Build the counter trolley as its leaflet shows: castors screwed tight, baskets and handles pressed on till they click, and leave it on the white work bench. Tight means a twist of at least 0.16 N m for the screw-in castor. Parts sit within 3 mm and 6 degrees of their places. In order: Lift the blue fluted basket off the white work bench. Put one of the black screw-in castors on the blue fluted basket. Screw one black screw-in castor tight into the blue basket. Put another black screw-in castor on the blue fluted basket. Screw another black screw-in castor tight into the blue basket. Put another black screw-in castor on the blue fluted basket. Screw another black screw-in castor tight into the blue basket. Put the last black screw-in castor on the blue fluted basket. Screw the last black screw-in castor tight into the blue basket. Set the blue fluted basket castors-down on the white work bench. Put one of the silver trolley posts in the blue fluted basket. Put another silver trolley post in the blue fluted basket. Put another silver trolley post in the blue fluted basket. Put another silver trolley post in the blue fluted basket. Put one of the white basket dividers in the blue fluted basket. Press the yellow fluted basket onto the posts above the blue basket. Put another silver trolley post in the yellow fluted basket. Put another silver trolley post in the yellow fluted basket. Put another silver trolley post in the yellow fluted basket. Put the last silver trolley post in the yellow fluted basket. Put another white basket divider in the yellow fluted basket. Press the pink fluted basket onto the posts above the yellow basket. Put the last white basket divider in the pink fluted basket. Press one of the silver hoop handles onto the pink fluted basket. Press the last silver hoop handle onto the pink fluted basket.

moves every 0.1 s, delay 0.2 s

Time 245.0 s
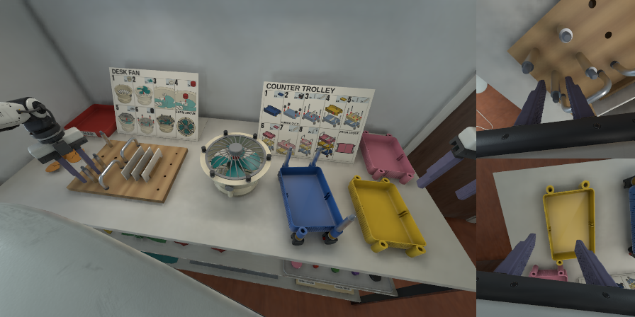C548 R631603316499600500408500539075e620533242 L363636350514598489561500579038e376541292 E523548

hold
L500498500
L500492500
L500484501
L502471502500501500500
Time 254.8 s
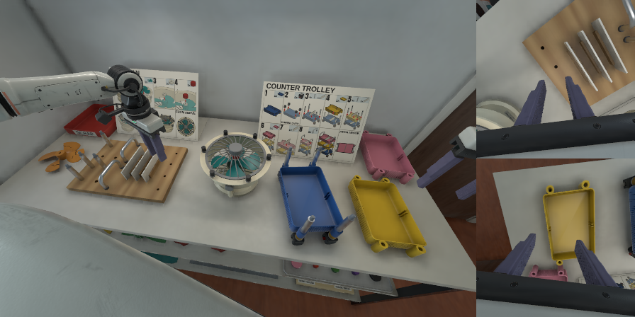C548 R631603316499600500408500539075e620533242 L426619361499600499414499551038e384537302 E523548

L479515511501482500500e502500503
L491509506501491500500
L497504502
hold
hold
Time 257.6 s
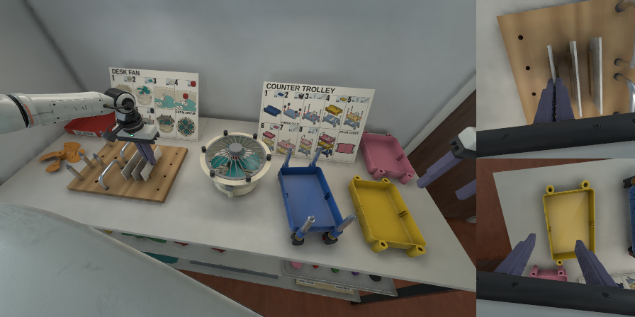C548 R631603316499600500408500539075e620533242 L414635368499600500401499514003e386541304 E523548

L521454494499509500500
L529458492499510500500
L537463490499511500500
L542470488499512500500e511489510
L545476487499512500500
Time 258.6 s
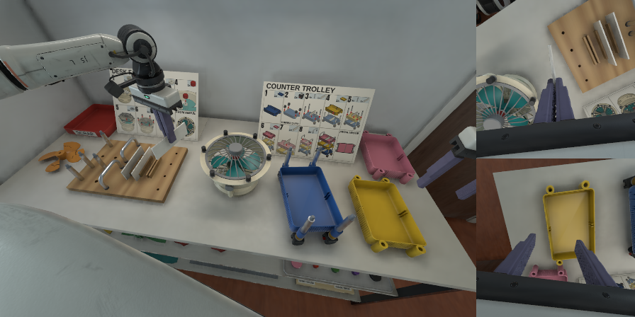C548 R631603316500600500408500539075e620533242 L448597358499600501414499551003e392531309 E523548

L551494486500514500500
L552495486500514499500e533493517
L552497486500514499500e537492516
L552498486500513499500
L551499486500513500500
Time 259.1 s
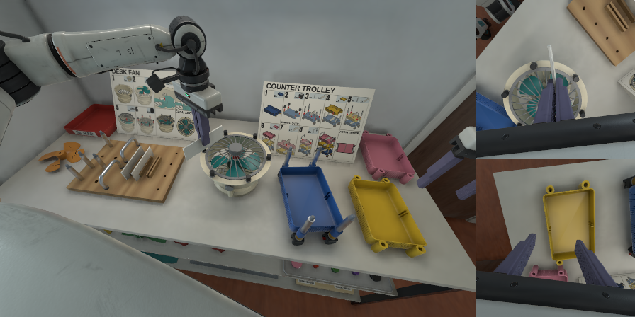C548 R631603316500600500408500539075e620533242 L477593350499600500430499572003e409528320 E523548

L551500486500514500500
L552501486500514499500
L552502486500513499500
L551504486500513499500
L551506486500513499500
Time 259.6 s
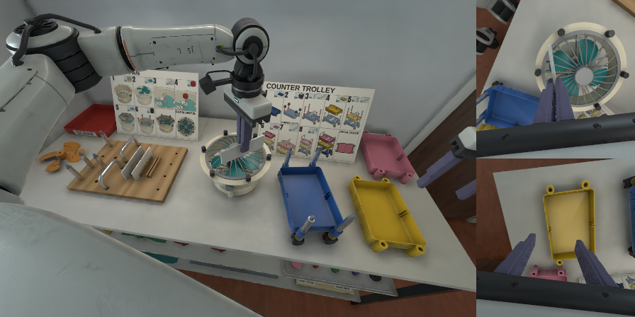C548 R631603316500600500408500539075e620533242 L505593343499600500451500587003e433527327 E523548

L551508486500513499500
L551511486501512499500
L549515487501511499500
L547521488500511499500
L543526489500511499500
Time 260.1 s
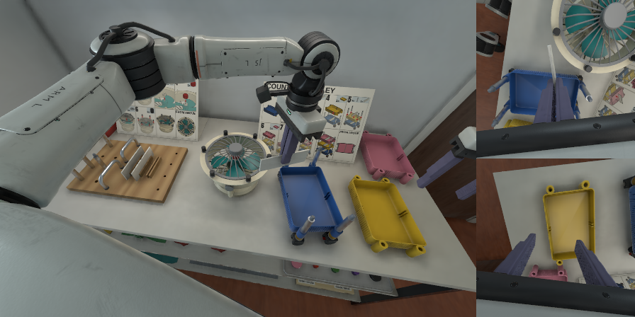C548 R631603316500600500408500539075e620533242 L534597335499600500474500597003e460529325 E523548

L534533491501510499500
L524537494501508499500
L514531497501506499500
L505521499500504500500
L501510501
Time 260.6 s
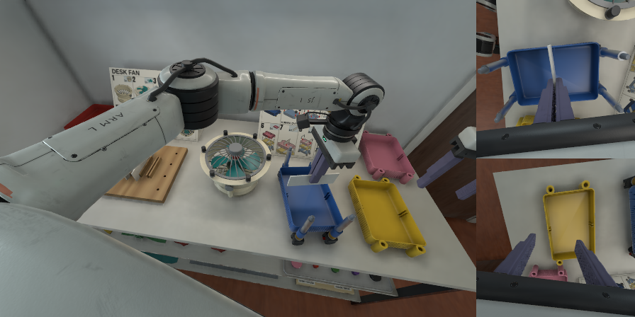C548 R631603316500600500408500539075e620533242 L555612329499600500493500600003e481538317 E523548

L500503501
hold
hold
hold
L499504500500500499500
L499509500
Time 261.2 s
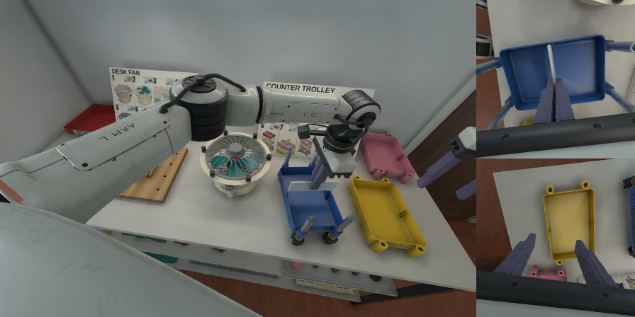C548 R631603316499600500408500539075e620533242 L556618329499600500497500600003e483541315 E523548

L499512500
L500513500
L500514499501500500500
L500514500
L500514500
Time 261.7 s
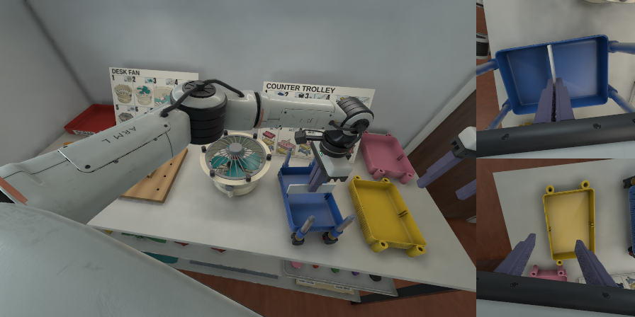C548 R631603316499600500408500539075e620533242 L556623329500600500497500600003e483544315 E523548

L500515500
L500513500
L500509500
L500505500
L500502500
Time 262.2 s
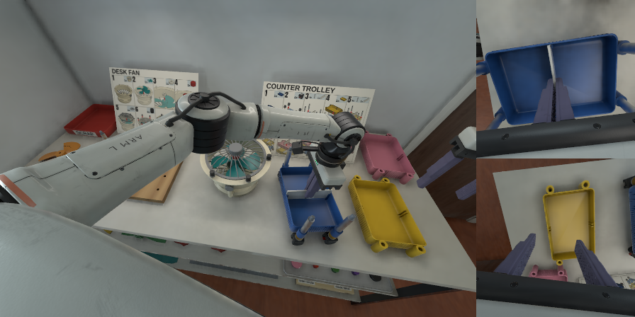C548 R631603316499600500408500539075e620533242 L556630329500600501497499600003e484548314 E523548

hold
hold
R500500500500500500460 L500501500500500499525
R500500500500500500460
R500500500500500500460
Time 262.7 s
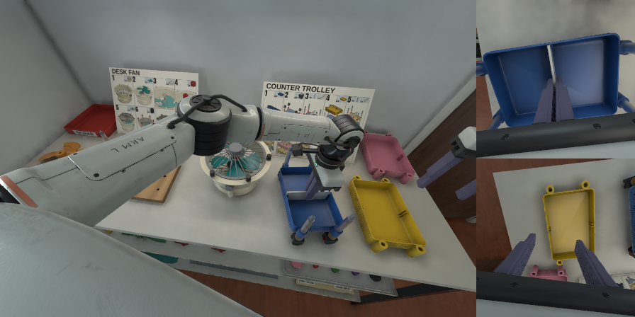C548 R631603316499600500408500539075e620533242 L556632329500600501497499600003e484548314 E523548

hold
R500500500500500500467
hold
hold
hold
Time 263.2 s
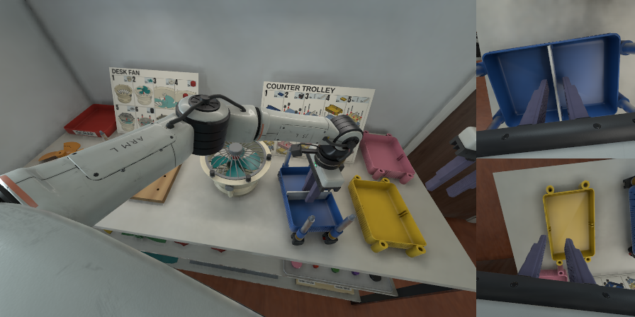C548 R631603316499600500408500539035e620533242 L556632329500600501497499600028e484548314 E523548

R497503500 L500496500
R492507500500498500500 L500489500
R483514501500496500500 L500477500
R472523502500493500500 L498464500
R464530502500490500500 L488459501
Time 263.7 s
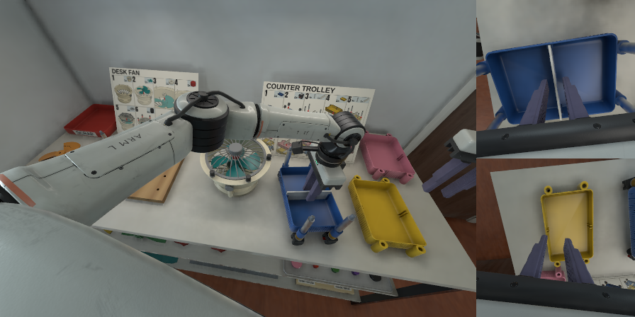C548 R629605316500600500407500537032e620533242 L556628329501600501497499600028e483547315 E523548

R461533502500489500500 L471464504
R461533501500489500500 L457473507
R462531501501490500500 L451480508
R469525501501492500500 L449485509499500501500e451486514
R479517501500495501500e495506507 L448488510
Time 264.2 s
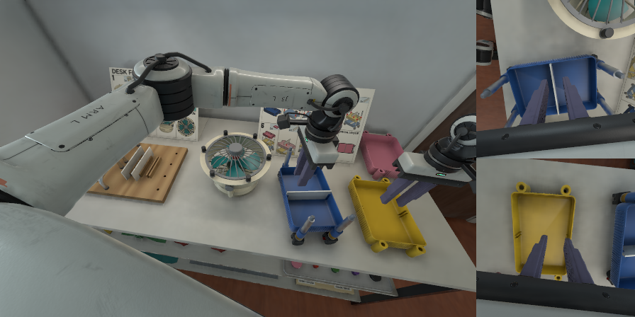C548 R609622317500600500402500519032e619540244 L542610331501600501497499600028e470536323 E523548

R489509501e496499505 L448489511e452493506
R495503500 L447491512
L447494511
L448492512
R501500500 L448493512
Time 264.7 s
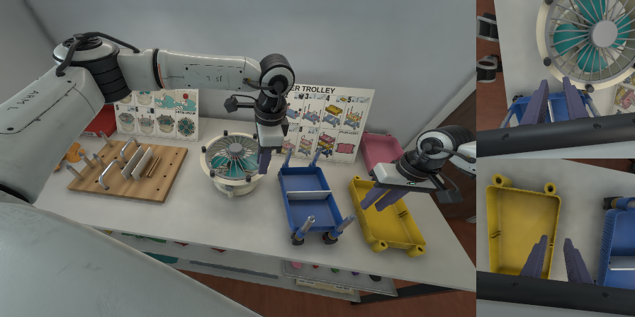C548 R600629317500600500401500513032e617543247 L513604337501600501497499600028e441531328 E523548

L448494512
L448494512
L448494512
L448495512
L448496513e463499480
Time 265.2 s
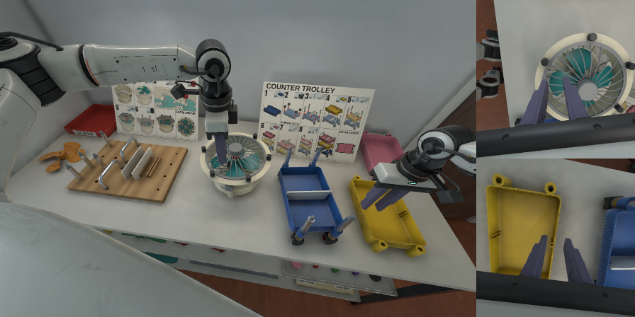C548 R601629317499600500401499513032e617543246 L484600343501600501497499600028e414531323 E523548

L448496513e465498478
L448496512
L448496512
L448495513
L448496512
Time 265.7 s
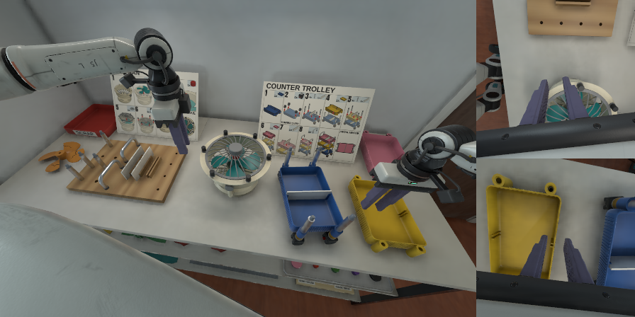C548 R601629317499600500401499513032e617543246 L455597350501600501497499600028e393531311 E523548

L448497511
L447497510
L447497510
L447497509
L448497508
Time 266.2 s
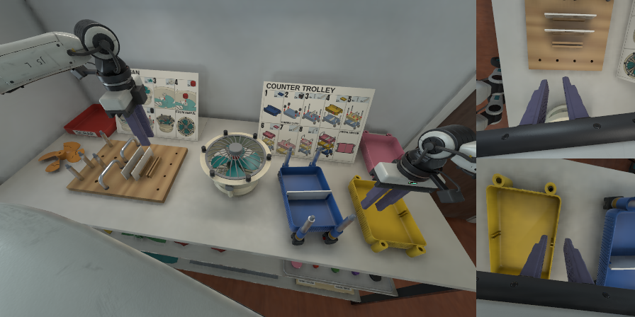C548 R601629317499600500401499513032e617543246 L426595356501600501497499600028e380533298 E523548

L448497507
L447497506
L447498506
L447498505
L447498503
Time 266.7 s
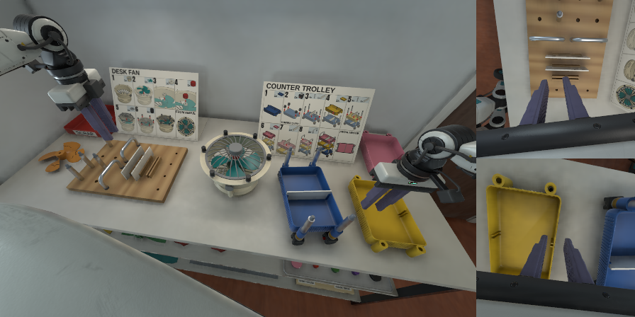C548 R601629317499600500401499513032e617543246 L397593360501600501497499600028e374535289 E523548

L446498501
L446499499
L447499498
L447500496500500501500
L448500493
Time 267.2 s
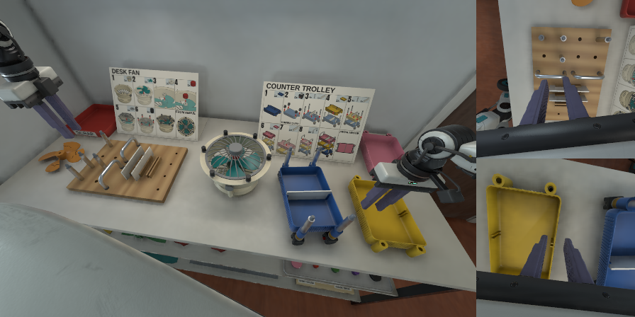C548 R601629317499600500401499513032e617543246 L367592361501600501497499600028e373535286 E523548

L449501489
L453502487500500501500
L462502488
L476503491
L488503495
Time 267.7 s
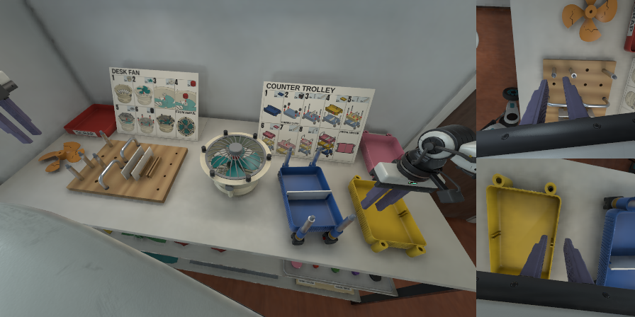C548 R601629317499600500401499513032e617543246 L340593355501600500497500600028e374534289 E523548

L495501498
hold
hold
hold
hold
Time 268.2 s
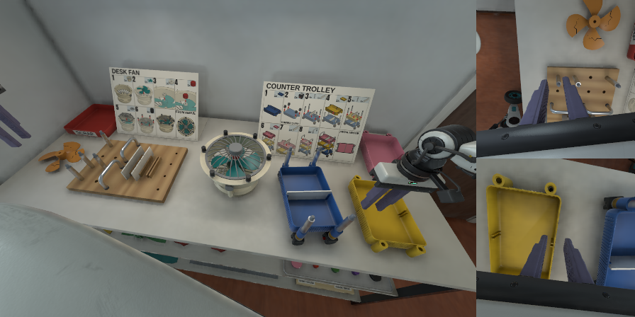C548 R601629317499600500401499513032e617543246 L335594353500600500497500600028e375534289 E523548

R500504500
R500510500
R500520500
R500527501
R500529500
R500526500
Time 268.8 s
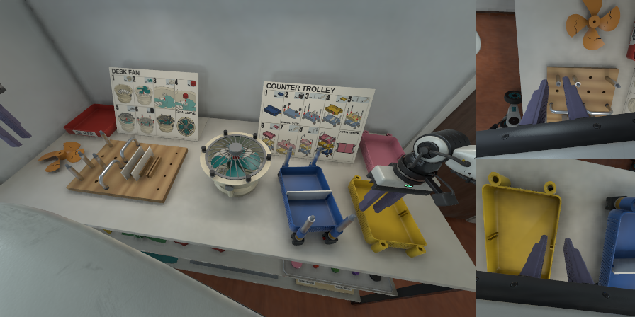C548 R601633317499600500401499513032e616545247 L335594353500600500497500600028e375534289 E523548

R500519500
R500512500
R500506500
hold
hold
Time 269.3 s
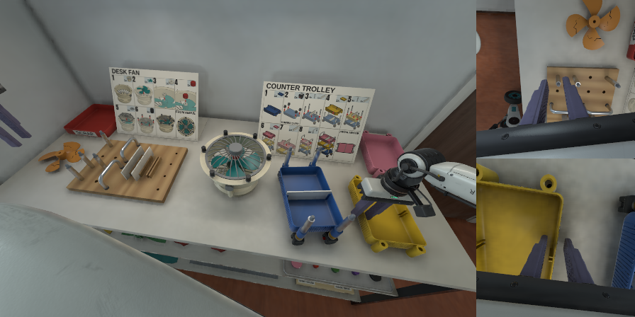C548 R601645317499600500401499513032e614551249 L335594353500600500497500600028e375534289 E523548

hold
R500499500500500499468
hold
R500500500
hold
hold
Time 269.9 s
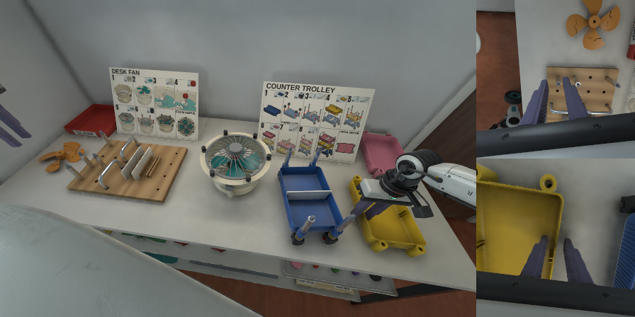C548 R601646317500600500401500513021e614551249 L335594353500600500497500600028e375534289 E523548

hold
R500496500
R500489500
R500476501500499500500
R498463501500498500500
R496453501
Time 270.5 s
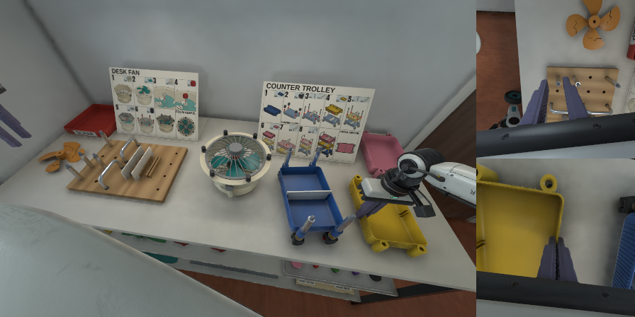C548 R601644317500600500401500513002e614550248 L335594353500600500497500600028e374534289 E523548

R493449501500498499500
R489448501500497499500
R485450501500497500500
R477453502500497500500
R470458502500497500500e493479510
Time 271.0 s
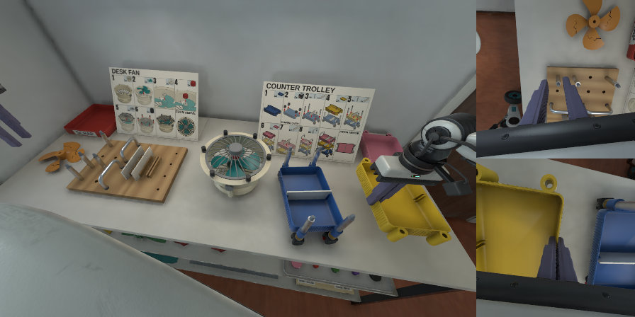C548 R597619318500600500400500509002e617539246 L335594353500600500497500600028e375534289 E523548

R462465503500497500500e489479514
R456474504500497500500e486486517
R452484504500497499500e483493520
R449492504500497499500e480495522
R447497504500497500500e477495523
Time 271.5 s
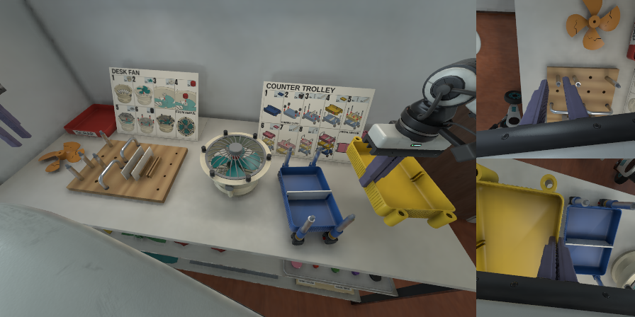C548 R579598319500600500400500503002e613529252 L335594353500600500497500600028e375534289 E523548

R447499504
R449500504501498500500
R451499504501497500500
R460499503
R473500502500499500500
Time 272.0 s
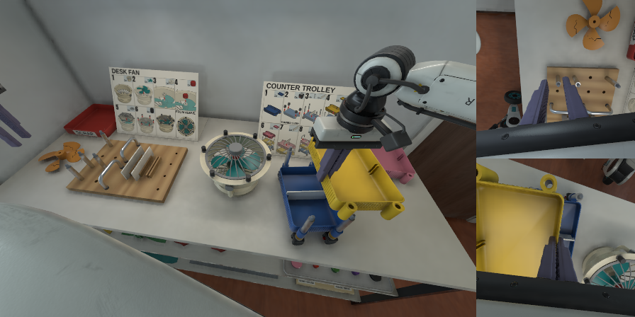C548 R551596321500600500400500499002e600527264 L335594353500600500497500600028e375534289 E523548

R486500501
hold
hold
hold
R500499500
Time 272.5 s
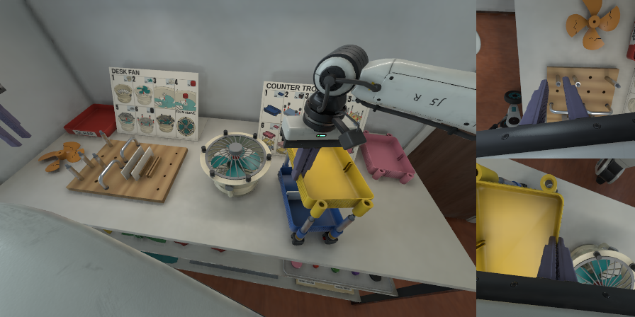C548 R537597322500600500400500497002e592527270 L335594353500600500497500600028e375534289 E523548

R500502500
R500507501
R500511501
R500512500501500499500
R500510500
